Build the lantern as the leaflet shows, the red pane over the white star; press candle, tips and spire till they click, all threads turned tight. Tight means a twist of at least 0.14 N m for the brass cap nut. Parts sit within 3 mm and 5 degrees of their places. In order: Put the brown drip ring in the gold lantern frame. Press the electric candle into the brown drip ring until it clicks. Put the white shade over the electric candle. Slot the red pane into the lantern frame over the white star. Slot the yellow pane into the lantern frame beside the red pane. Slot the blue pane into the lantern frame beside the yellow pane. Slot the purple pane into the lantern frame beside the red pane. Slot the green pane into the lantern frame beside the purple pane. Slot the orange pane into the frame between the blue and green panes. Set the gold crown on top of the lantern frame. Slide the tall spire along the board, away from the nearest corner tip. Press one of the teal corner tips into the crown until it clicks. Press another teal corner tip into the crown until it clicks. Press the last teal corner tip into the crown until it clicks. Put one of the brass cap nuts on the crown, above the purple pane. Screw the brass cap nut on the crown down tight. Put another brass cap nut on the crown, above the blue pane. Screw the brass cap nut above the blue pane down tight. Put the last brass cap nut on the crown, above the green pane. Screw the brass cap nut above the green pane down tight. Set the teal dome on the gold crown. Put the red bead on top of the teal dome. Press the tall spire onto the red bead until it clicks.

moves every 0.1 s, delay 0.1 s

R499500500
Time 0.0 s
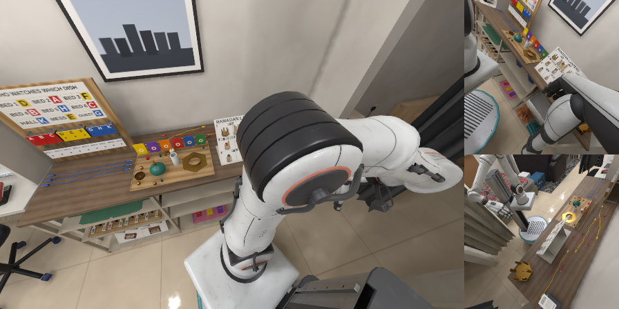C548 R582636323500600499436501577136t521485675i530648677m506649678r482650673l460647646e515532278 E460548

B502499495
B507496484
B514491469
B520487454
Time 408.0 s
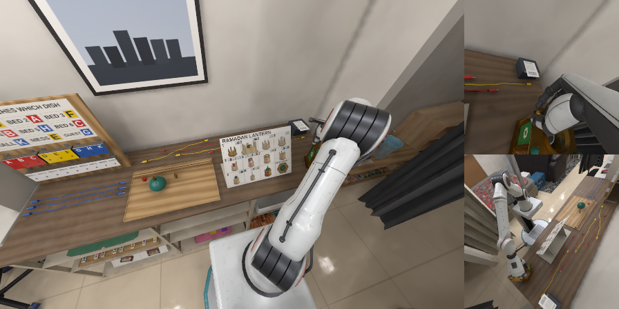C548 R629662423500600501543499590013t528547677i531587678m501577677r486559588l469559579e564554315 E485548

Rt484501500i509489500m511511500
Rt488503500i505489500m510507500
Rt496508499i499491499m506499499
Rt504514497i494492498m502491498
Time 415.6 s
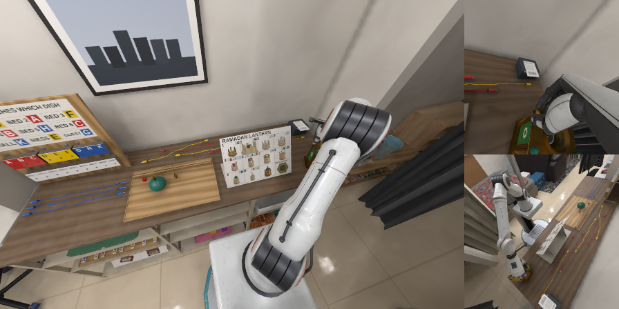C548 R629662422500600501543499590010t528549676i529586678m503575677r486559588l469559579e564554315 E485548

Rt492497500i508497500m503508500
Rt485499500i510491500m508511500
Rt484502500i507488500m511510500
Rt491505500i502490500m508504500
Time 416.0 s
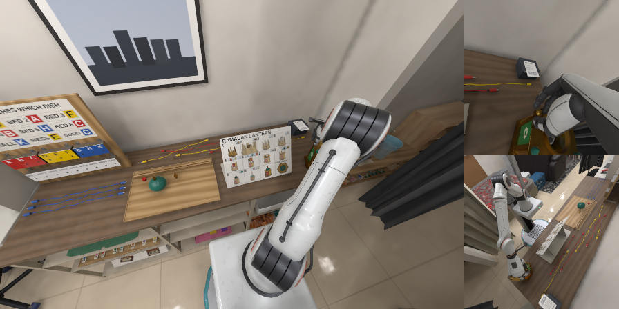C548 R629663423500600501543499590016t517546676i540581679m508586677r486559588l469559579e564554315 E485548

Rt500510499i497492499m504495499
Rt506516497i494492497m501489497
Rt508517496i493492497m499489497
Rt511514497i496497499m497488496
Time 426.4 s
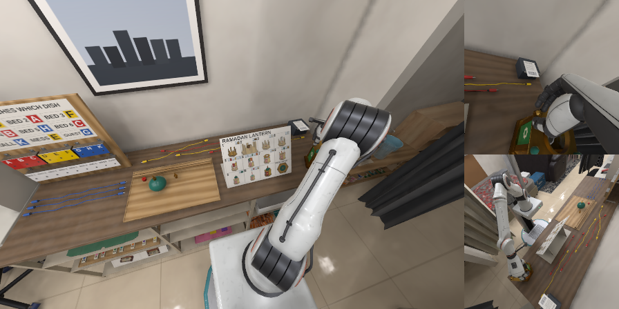C548 R629662422500600501543499590025t522544677i534590678m509589678r486557594l470555585e564554315 E485548

Rm500501500
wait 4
R498499498
hold
hold
hold
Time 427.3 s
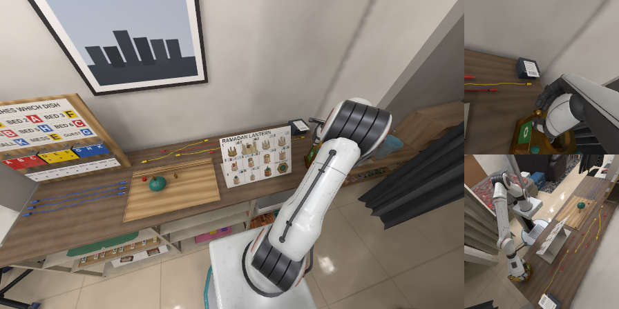C548 R629662422500600501543499590026t522543677i534591678m509591678r486557594l470555584e564554314 E485548

R499499499
R499501499
R499503499
hold
R499499499
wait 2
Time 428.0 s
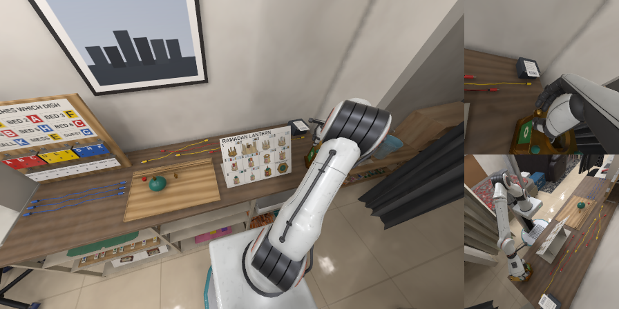C548 R629663422500600501543499590027t522543677i534591678m509591678r486557594l470555584e564554314 E485548

hold
Rt499499500
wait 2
Rt500499499
Rt500504500i500496500m500496500
Rt500505500i500495500m500495500
Ri500495500m500495500
Rt500505500i500495500m500495500
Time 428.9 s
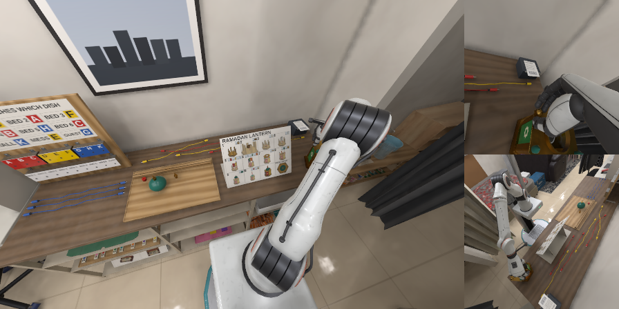C548 R629663422500600501543499590019t521546677i534586678m509587678r486557594l470555584e564554314 E485548

Rt500504500i500495500m500494500
Rt500505500i500495500m500500499
R499499498499500500500t500505500i499500500m500501499
Rt501508497i499496498m500494497r500501499l500500499
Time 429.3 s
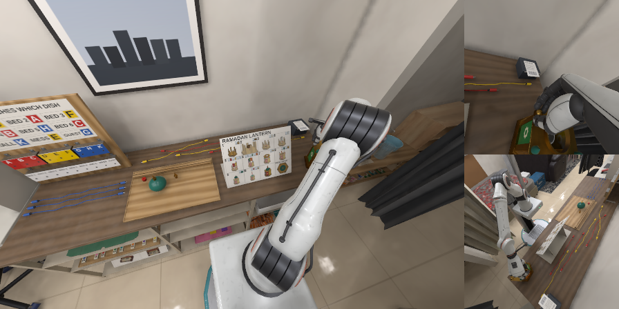C548 R629663422500600501543499590012t521550677i534582679m509585678r486557594l470555584e564554314 E485548

Rt502517494i498490496m499487496r500500496l500500497
Rt502520492i498487495m499485494r500500496l501500496
Rt502522491i497487495m499486494r500500496l501501496
Rt502524491m500486494r500500496l501501496
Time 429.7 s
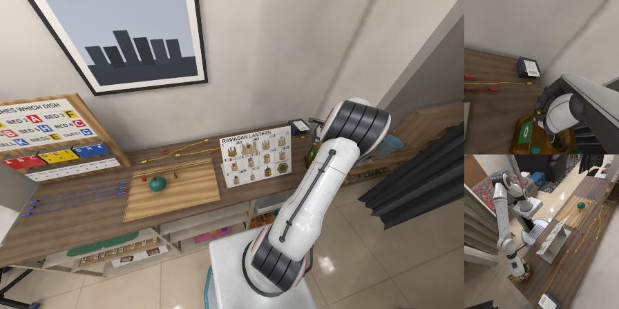C548 R629663422500600500543500590008t522552676i534581678m508583678r486557590l470556581e564554315 E485548

Rt502522492i497489496m500487494r500500496l501501497
Rt502525491i497487496m500485494r500501496l500501497
Rt503528489i497485495m499484493r500501496l500501497
R499498498500502500500m499483492r499501496l500501497
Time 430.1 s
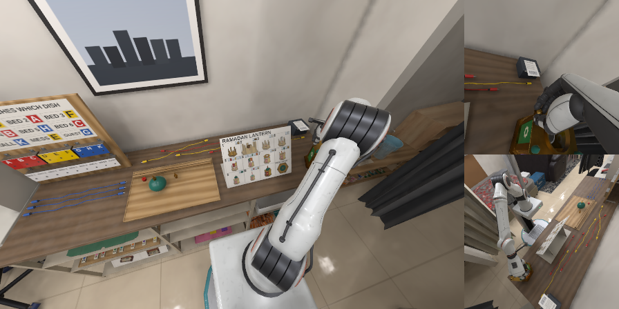C548 R629663422500600500543500590008t522552676i534581678m509583678r486557585l470557576e564554315 E485548

R499499498500508500500r499501496l500501497
R499499499500514499500
R498499499500517499500r500502498l500501498
R499499499500517500500
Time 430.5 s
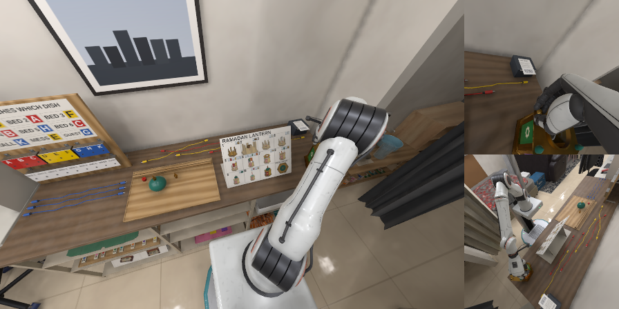C548 R629663422500600501556499583008t520553676i534580678m509583678r486558581l469559573e562553315 E485548

R499499499500512500500
Rr499502499
R500499498499501499500t506525491i497489496m499484493
Rt506521493i497491497m499486494
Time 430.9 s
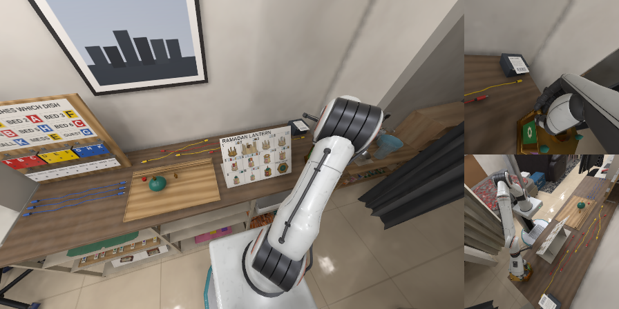C548 R628663422500600501567499574007t519553676i534579678m509583678r486560580l469559572e560553316 E485548

Rt507524491i497490496m499485493
Rt507528489i497487495m498483492
R499499498500506500500t507529488i497487494
R498499499500514500500
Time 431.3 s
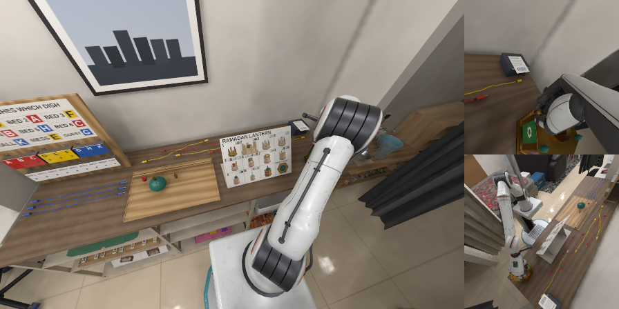C548 R628663422500600500568499574007t519553676i534579678m508583678r485561579l469559572e560553316 E485548

R498499500500518500500t508528489m500483492
R499499500500519500500t509524491i497488496m500484493
R499498500500514499500t511527489i496487495m500482492
R500499499499507499500
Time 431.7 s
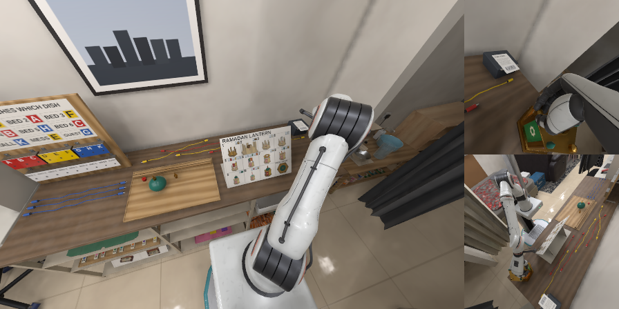C548 R628663423500600501584499554006t516554675i534578677m508584678r485561579l469559572e558554318 E485548

Rt513528489
R500499498
hold
R499499498500506500500
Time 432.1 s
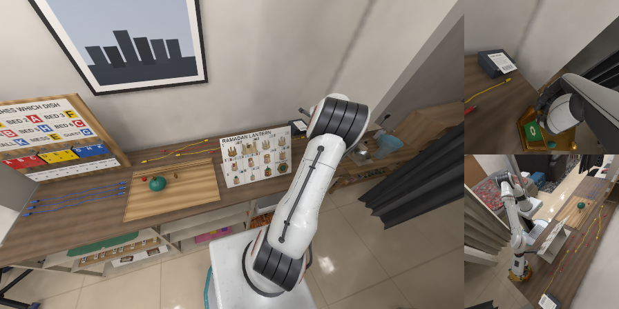C548 R628663423501600500585499552006t516554675i534578677m508584679r485561579l469559572e557554319 E485548

R499499499500513500500
R499499499500513500500
R499499498500507500500
Rt511527489m499479489
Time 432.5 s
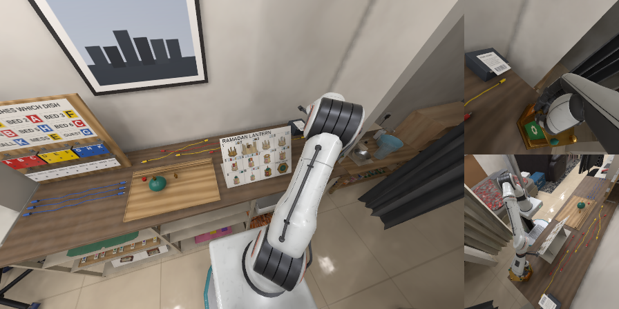C548 R628663423501600500592499540006t519554675i533577677m508585679r485561579l469559572e556556321 E485548

hold
Rt507524491i498490496m499479490
R499499497500501500500t497507498i499496499m500490496
R497498498t489487504i501501500m501502501
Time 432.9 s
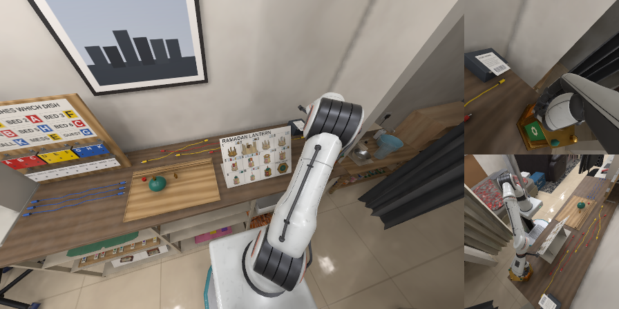C548 R628663423501600500592499539000t534569670i533580678m507582678r485561579l469559572e556556321 E485548

Rt489485505i500498499m501505501
R496499498t489486505i500499499m500505501
Rt493492502i499501500m500503500
Rt496494500i500503500m500503500
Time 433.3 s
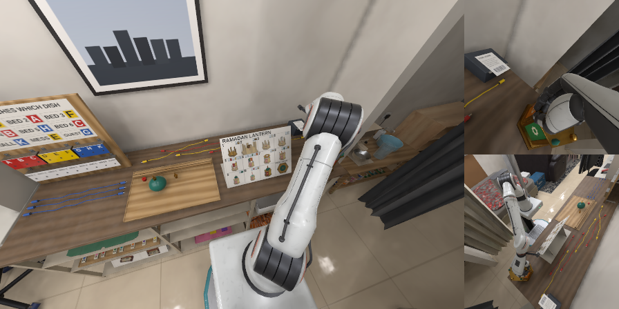C548 R627662423501600500592499538008t524554675i534579677m508588680r485561579l469559572e556556321 E485548

Rt498490500i500509500m501505499r500499502l500499502
Rt498488501i500509501m501503499r500497509l501497508
R500498498500504500500t499494501i500507501m501501499r500498506l501498506
R501497497500512500500m500499499l502497505
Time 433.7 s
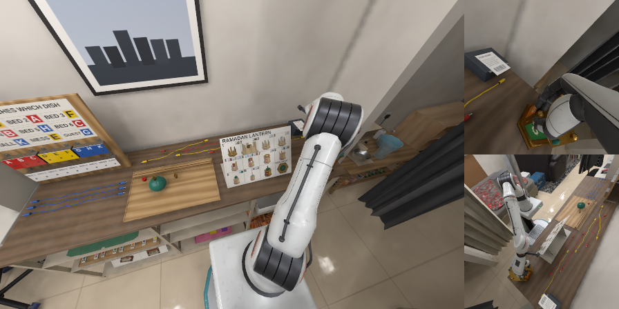C548 R627662423501600500593499538027t521542676i533588678m509592679r486558585l469557577e556556322 E485548

R501497496500512500500r500500503l501498504
R501499497500507500500i500501500
Rr500500503
R499499499r500500503l500500502
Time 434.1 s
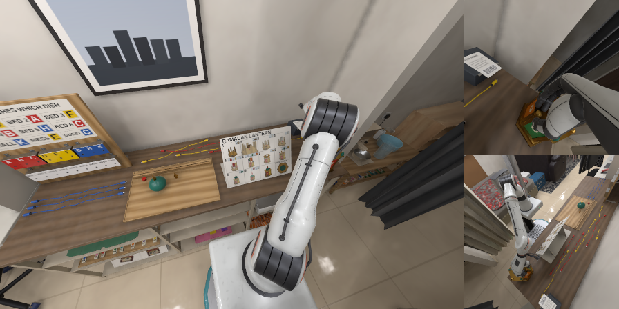C548 R628662422501600500597499525027t521542676i533590678m509591678r486558589l470555582e556557323 E485548

Rr500500503
R499500499r500500503l501501502
R499502499r500499502l501501501
R499503499
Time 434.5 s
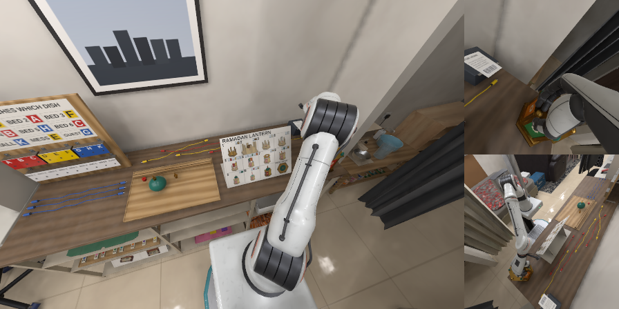C548 R628663422501600500597499525027t521542676i533591678m509591678r486558593l470555584e556557323 E485548

hold
R499499499
hold
hold
Ri501500500
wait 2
Ri500501500
